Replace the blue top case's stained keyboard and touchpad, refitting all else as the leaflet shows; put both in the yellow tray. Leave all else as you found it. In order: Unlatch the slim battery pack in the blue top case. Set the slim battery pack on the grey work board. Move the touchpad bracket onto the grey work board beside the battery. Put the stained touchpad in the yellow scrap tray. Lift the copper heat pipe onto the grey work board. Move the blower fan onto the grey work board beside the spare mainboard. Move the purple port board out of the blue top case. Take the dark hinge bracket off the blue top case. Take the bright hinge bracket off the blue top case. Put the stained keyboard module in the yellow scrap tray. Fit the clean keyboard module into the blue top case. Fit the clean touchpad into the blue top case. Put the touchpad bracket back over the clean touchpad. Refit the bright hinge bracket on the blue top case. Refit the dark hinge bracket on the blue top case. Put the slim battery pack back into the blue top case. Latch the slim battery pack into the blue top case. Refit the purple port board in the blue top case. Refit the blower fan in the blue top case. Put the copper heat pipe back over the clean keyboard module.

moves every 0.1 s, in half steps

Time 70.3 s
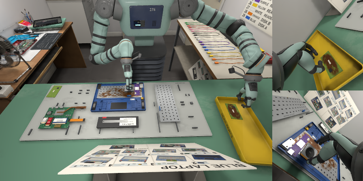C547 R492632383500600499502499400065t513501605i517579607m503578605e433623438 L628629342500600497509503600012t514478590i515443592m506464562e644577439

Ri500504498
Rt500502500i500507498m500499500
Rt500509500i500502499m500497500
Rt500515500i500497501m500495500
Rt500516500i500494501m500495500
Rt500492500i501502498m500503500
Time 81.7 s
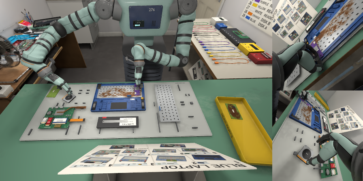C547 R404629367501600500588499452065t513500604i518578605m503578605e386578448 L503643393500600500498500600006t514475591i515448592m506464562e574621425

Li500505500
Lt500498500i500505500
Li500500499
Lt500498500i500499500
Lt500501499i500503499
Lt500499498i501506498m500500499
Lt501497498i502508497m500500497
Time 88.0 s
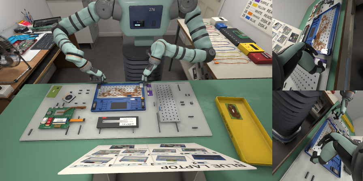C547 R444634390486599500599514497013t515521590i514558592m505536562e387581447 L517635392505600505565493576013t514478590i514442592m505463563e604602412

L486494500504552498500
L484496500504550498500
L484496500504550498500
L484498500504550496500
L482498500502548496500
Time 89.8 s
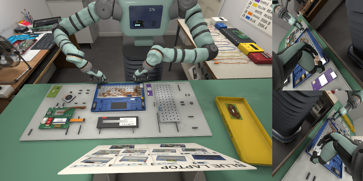C547 R444637391486599500599514497013t515521590i514558592m505536562e387582448 L509637392514599501599486508013t514478590i514442592m505463563e598593402

R500528514 L504528516
R502524508500498500500 L502524510
R502518504 L502520504
R502512502 L502512502
L502504502
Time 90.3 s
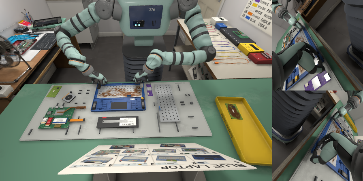C547 R444643392486599500599514498013t515521590i514558592m505536562e388585450 L509643394514599501599486508013t514478590i514442592m505463563e598597404

hold
hold
Rt500504501i501495500 Lt501496501i501505500
hold
Ri500495500 Li500505500
Rt500503500i500495500 Li499500500
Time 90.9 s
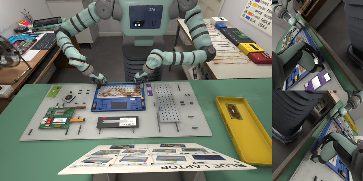C547 R444643392486599500599514498008t514524591i515553592m505536562e388585450 L509642394514599501599486508008t514475591i515446592m505463563e598597405

Rt500499499i500499499 Lt500501500i500501499
Rt500501499i501497498m500500498 Lt500501499i501503498m500500499
Rt500502499i501497498m500500497 Lt500499499i501505498m500500497
Rt500503499i500496499
Ri500496499m500500497 Lt500497499m500500497
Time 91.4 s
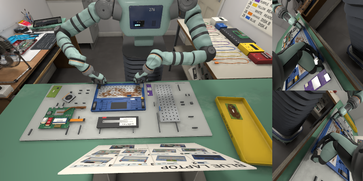C547 R444643392486599500599514498008t514524590i515553592m505536559e388585450 L509643394514599501599486508008t514476590i515447591m505463560e598597405

Li500504499m500500497
Rm500500497
Lm500500497
hold
Rm500500498
R502494502 L502494502i501505498m500499498
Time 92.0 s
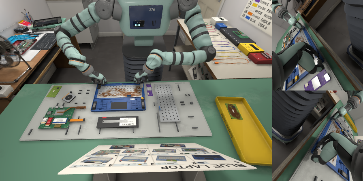C547 R444643392486599500599514498008t514524590i515553592m505537556e388585450 L509643394514599501599486508008t514475590i515447592m505463556e598597405

R502490502 L502490502
R500486502 L502486502
R498480502 L504480502
R496472502 L510472502
R480470502 L526472502e522488500
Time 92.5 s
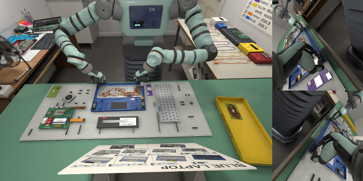C547 R443639392486599500599514498008t514524590i515553592m505537555e387582450 L510638394514599501599486508008t514476590i515447592m505462554e599595403

R456478501 L548478503e542490513
R440492501 L564488505
R438504501 L568494505
R450516501 L568498505
R468528501 L568498503
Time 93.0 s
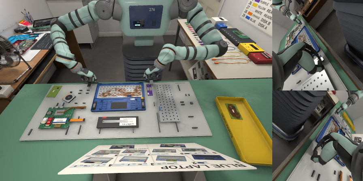C547 R429638392486599500599514498008t514524590i515553592m505537555e384577455 L526636394514599501599486508008t514476590i515447592m505462554e614591409

R486528502 L568500503
R496522502 L568500503
R500512502e506520502 L568500503
Re504514502 L568500503
L568500503
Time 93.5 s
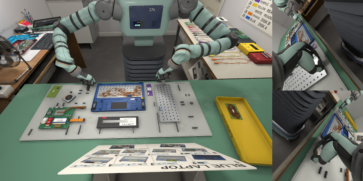C547 R426644392486599500599514498008t514524590i515553592m505537555e385581456 L544636395514599501599486508008t514476590i515447592m505462554e629585420

L568500505
L568500505
L568500503
L566502503
L566506503
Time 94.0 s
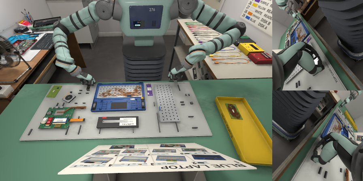C547 R426644392486599500599514498008t514524590i515553592m505537555e385581456 L563637395514599501599486508008t514476590i515447592m505462554e641576432

L556516503
L536526503
L518528502
L506522502
L500512502
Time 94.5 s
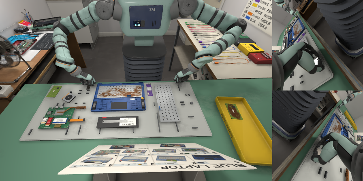C547 R427644392486599500599514498008t514524590i515553592m505537555e385581456 L572643395514599501599486508008t514476590i515447592m505462554e644576437

hold
L500498502
L500498502500502500500
hold
hold
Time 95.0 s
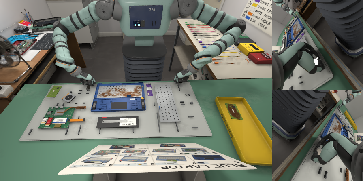C547 R427644392486599500599514498008t514524590i515553592m505537555e385581456 L572644395514599501599486507008t514476590i515447592m505462554e643576437

Rt500501500i501498499 Lt500498499i500502499
Rt501500500i500499500 Lt499500500i500501500
Rt500499500i500501500 Lt500501500i500499500
Rt500498500i500502500 Lt500502500i500498500
Rt499497500i499503500 Lt500503501i500497500
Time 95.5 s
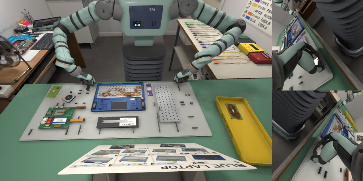C547 R427644392486599500599514498009t515523591i515553592m505537555e385581456 L572644395514599501599486507010t514477590i515446592m505462554e643576437

Rt499497500i499505500m500500502 Lt500503500i500496500m500500502
Rt500499500m500500504 Lt500501500m500501504
Ri500502500m500500505 Lm500500505
Rm500500505 Lm500500505
Lm500500504
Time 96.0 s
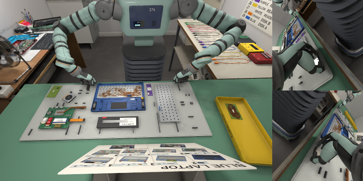C547 R427644392486599500599514498014t514521591i514558592m505536560e385581456 L571644395514599501599486507014t514479590i515442592m505463559e643576437

Rm500500502
hold
Rm500500501
R502488502 L500490502m500500501
R502472502 L500476502
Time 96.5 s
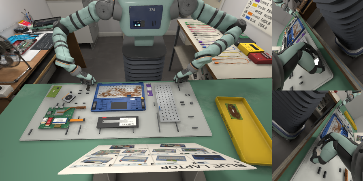C547 R427642392486599500599514498013t514521591i514558592m505536562e385581456 L571643395514599501599486507013t514479590i515442592m505463562e643576437

R500454502 L502462502
R500440502 L502452502
R500440502 L500452502
R500454502 L500460502
R500470502 L500472502
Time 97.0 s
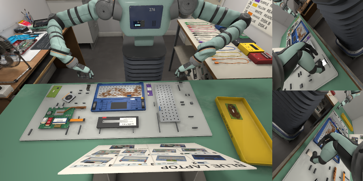C547 R427629392485599500599515498013t514521591i514558592m505536562e382571455 L572632395514599501599486507013t514479590i515442592m505463562e645569437

hold
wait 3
Li499500500
Lt500502503i499497504m500501503
Lt500510511i499487512m499497519
Lt501521513i501476512m498478536
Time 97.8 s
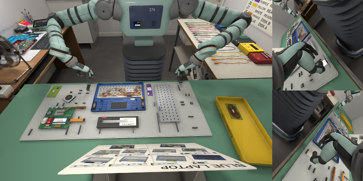C547 R427629392486599500599514498013t514521591i514558592m505536562e382570455 L572631396514599501599486507018t514482595i513437598m505464568e645568437

Lt501526509i503476507m499456537
Lt500522503i502486502m499456523
Lt498513500i503494500m500472507
Li502497499m500483500
hold
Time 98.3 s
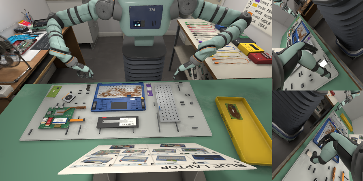C547 R427629392486599500599514498013t514521591i514558592m505536562e382570455 L571631396514599501599486507081t513510603i517412605m504416606e645568437

L500496500t499494501i501502501m500503500
L486496496500494500500t500488501i500506500m500512500
L466498489500488500500t500485501i500510500m500512500
L442498481498478500500t500488500i500510499m500512500e475542464
L422498473498466502500t500489500i500510500m500512500
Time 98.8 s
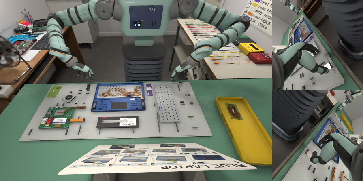C547 R427629392486599500599514498013t514521591i514558592m505536562e382570455 L564631393514599503598486516058t513496605i517424605m503425605e642573432

L412498470498456502500t500488500i500511500m500512500
L410498470498452502500t500487500i500512500m500512500
L414498471498450502500t500489500i500511500m500512500
L418496473498448504500t500490500i500512500m500511500
R502496502 L422496475496446504500t500495500i500506500m500506500
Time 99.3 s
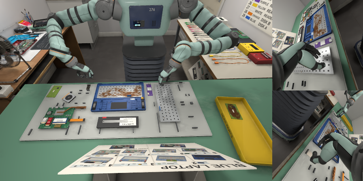C547 R426629392486599500599514498013t514521591i514558592m505536562e382570455 L540631385510599508581487557024t513479605i517441606m503444606e626586416

L424498475496448502500t500496500i500506500m500503500
L426498475496448502500t500499499i500502499
L426498475498448502500t500495499i500505499m500503499
L422498475498448502500t500499500i500501500m500501500
L420498475496448500500t500496499i500503499m500502499
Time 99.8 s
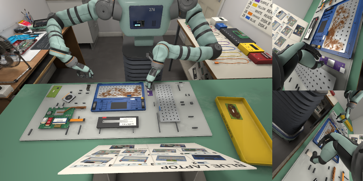C547 R427629392486599500599514498013t514521591i514558592m505536562e382570455 L519632377504599511544489589014t513474604i517448605m504448605e601594404

L416498473496448500500t500495499i500504499
L412498470496450500500t500500501i500500501m500499500
L418496473496458500500t500502501i500498501
L428496477496468500500
L446498483498478500500
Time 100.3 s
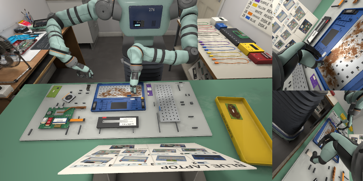C547 R426629392486599500599514498013t514521591i514558592m505536562e382570455 L496632369501600510504490599013t513474605i517448605m503447605e571595399

L464498489498486502500
L482496496498492502500
L496496500
hold
hold
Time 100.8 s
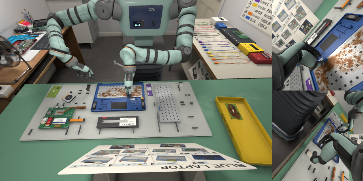C547 R427628392486599500599514498013t514521591i514558592m505536562e382570455 L491632368500600509497491600014t513474605i517447605m503447605e564594400

hold
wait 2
L500512502
L498526502
L500528502
L500524504
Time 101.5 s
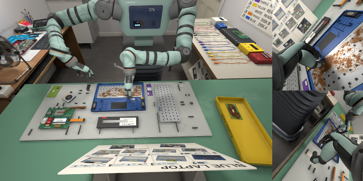C547 R426629392486599500599514498013t514521591i514558592m505536562e382570455 L490637368500600509497491600014t513474605i517447605m503447605e564596401

L500516504
L502510502
hold
L502500502
hold
Lm500499501
Lt500497500i500503500m500501501
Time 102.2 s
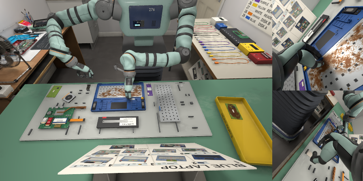C547 R427629392486599500599514498013t514521591i514558592m505536562e382570455 L490640368500600509497491600014t513474605i517447605m504448604e564597401

Lt500494500i500505500m500503501
Li500505500m500504501
Lt500495500i500506500m500504501
Lt500495500i500501500m500505500
Lt500495500m500500499
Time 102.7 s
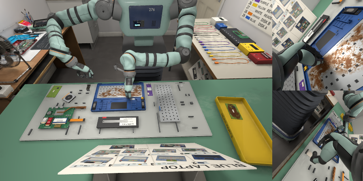C547 R427629392486599500599514498013t514521591i514558592m505536562e382570455 L490640367500600509497491600003t513468605i518452606m504452606e564597401

Lt500493497i500507497m500503498
Lt502480491i499516494m500508496
Lt504470482i498524488m500512494
Lt505468480i498525487m501514493
Lt505470481i498526486m501511495
Lt504471482
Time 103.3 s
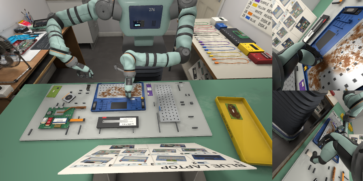C547 R427628392486599500599514498013t514521591i514558592m505536562e382570455 L490640368500600508497492600000t513463603i518452606m505453605e564597401

Lm499512494
Lt504472483i498527485
hold
hold
L502498504
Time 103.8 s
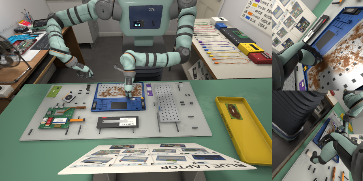C547 R426629392486599500599514498013t514521591i514558592m505536562e382570455 L490640368500600508497492600000t512463603i517452606m501453605e564597401

L502496504
L502490504
L502484504
L502472504i498523487
L504460502
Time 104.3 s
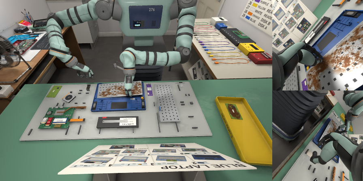C547 R426628392486599500599514498013t514521591i514558592m505536562e382570455 L490636368500600509497491600000t512463603i518454605m501454605e564596401

L508442500500498500500
L518430500500494502500
L544438493500490502500e528482484
L570458485500486500500e556468475
L586478482500482500500e570474481
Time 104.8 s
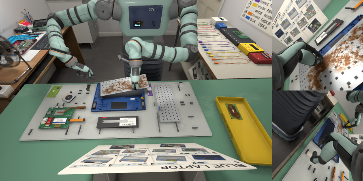C547 R426629392486599500599514498013t514521591i514558592m505536562e382570455 L501622365498600508488492599000t513464603i518454605m501455604e571591397

L590492482502480502500e572492497
L590498482502480502500
L592500484500478502500
L590500484500478502500
L590502486500476500500
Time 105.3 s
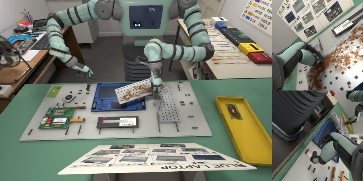C547 R426629392486599500599514498013t514521591i514558592m505536562e382570455 L526622360494600507469491595000t513464603i518454605m501455604e590591398

L590502486500474500500
L588500486498474502500
L588500488498474502500
L588500490500472502500
L586500489500472502500
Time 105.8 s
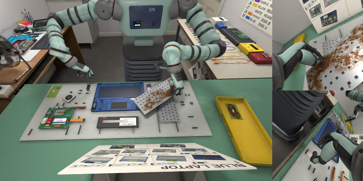C547 R427629392486599500599514498013t514521591i514558592m505536562e382570455 L550623355491599505446491584000t513464603i518454605m501455604e607589404

L584500489498472502500
L584500489498472502500
L584500489498472502500t503470482i498524487
L582500489498472502500e532504527
L580502489498472500500e526510528
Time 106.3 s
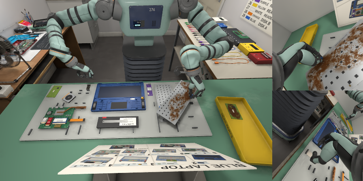C547 R427629392486599500599514498013t514521591i514558592m505536562e382570455 L572624352488599500426491567000t513464604i517454605m501455604e619588411

L580502489498472500500e526502524
L578500489496472502500
L578500489496472502500
L576500487498474500500
L576500487498474500500
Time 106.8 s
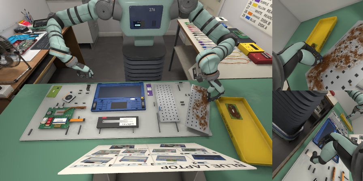C547 R427628392486599500599514498013t514521591i514558592m505536562e382570455 L594626347488599495411491545000t513464604i517454605m501456604e626586417

L576498485496474500500
L574500485496476500500
L574500485498476500500
L574500485498478500500
L574500483496480500500
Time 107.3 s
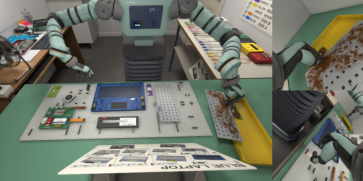C547 R427628392486599500599514498013t514521591i514558592m505536562e382570455 L615627342489599491403492524000t513464604i517454605m501456604e630584419

L574498483496480500500
L574498481496482500500
L570500481498484500500
L564498481498486500500
L548496485498492500500t502470481i499524486
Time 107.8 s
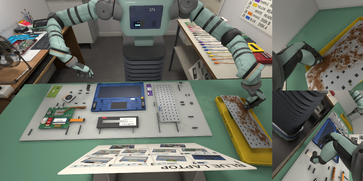C547 R427628392486599500599514498013t514521591i514558592m505536562e382570455 L632627337490599488401491510000t513464604i517454605m501456604e630582418

L532498491498496498500
L516496496
hold
L500496502498498500500
hold
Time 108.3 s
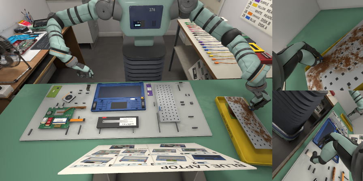C547 R427628392486599500599514498013t514521591i514558592m505536562e382570455 L637627335491599487401492507000t512465604i517455605m501456604e629581417

hold
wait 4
L498494504
hold
hold
hold
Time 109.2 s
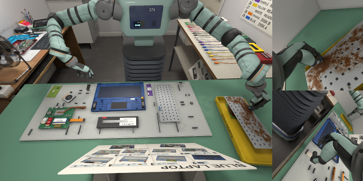C547 R427628392486599500599514498013t514521591i514558592m505536562e382570455 L637627335491599487401492507000t512465604i517455605m501456604e629581417

L496508500498504500500
L492522498498508500500
L496534498500508500500
L502540498500508502500
L502534500
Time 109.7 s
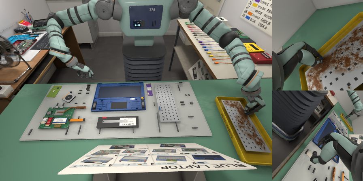C547 R427628392486599500599514498013t514521591i514558592m505536562e382570455 L636636334490599488401491514000t512465604i517455605m501456604e628584417

L502524502
L500516504
L500510504
L500504502
hold
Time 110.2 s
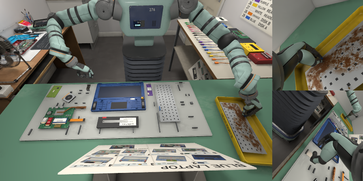C547 R427628392486599500599514498013t514521591i514558592m505536562e382570455 L636640334490599488401492514000t512465604i517455605m501456604e627586417

hold
hold
Lt501483492i499512494m502505498
Lt501500500i500501500m500501500
Lt500501500i500499500m500499500
Lt500501500i501498500m499498500
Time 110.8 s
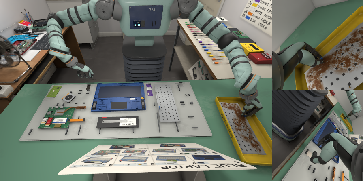C547 R427628392486599500599514498013t514521591i514558592m505536562e382570455 L636640334490599487401491514001t512468604i517454605m501455604e627586417

L500498502t500501499i500498500m499497500
Lt500501499i500497500m499497500
Lt500505500i500496500m500493501
Li501496500m500493502
Lt501504501m502493502
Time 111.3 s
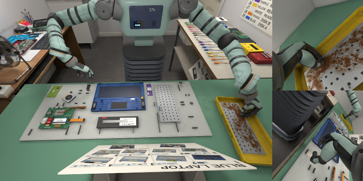C547 R427628392486599500599514498013t514521591i514558592m505536562e382570455 L636640334490599487401491514011t512472604i517449605m501448605e627586417

Lm502498501
Lm502501500
hold
hold
L500478502t500501500i500499500
L496458502500502498500
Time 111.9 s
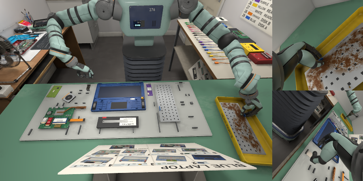C547 R427628392486599500599514498013t514521591i514558592m505536562e382570455 L636638334490599487401491514013t513474605i518448605m503448605e627586418

L476448506500514498500m500499500
L454446507502530500500
L436464507502542500500
L426486509502550498500
L426498509502552498500e508498510
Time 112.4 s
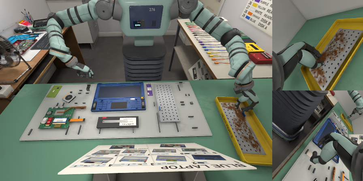C547 R427628392486599500599514498013t514521591i514558592m505536562e382570455 L625629335489599491408493538015t512474605i518447605m503447605e631583421

L430498507502554498500
L434498507502554498500
L438500509502554500500
L440500509502554498500
L442500507500554498500
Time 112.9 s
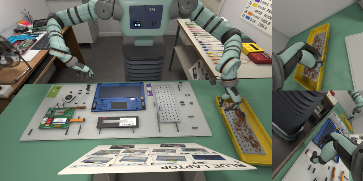C547 R427628392486599500599514498013t514521591i514558592m505536562e382570455 L606629337489599499437494578015t512474605i518447605m503447605e633583423

L444500505500554500500
L446498507500554498500
L446498507500554498500
L446498507500554500500
L446498507498554498500
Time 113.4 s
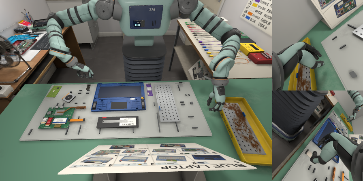C547 R427628392486599500599514498013t514521591i514558592m505536562e382570455 L589630339493600504489495599015t512474605i518447605m503447605e632584423

L448498507498554498500
L448498505498552500500
L448498505498552500500
L448498507498554498500
L446498509498554498500
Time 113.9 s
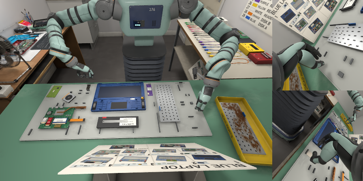C547 R427628392486599500599514498013t514521591i514558592m505536562e382570455 L576630341497600505534496594015t512474605i518447605m503447605e629584419

L446500509498552500500
L444498507498552500500
L444498507498554500500
L442498509498554500500
L440498509496552500500
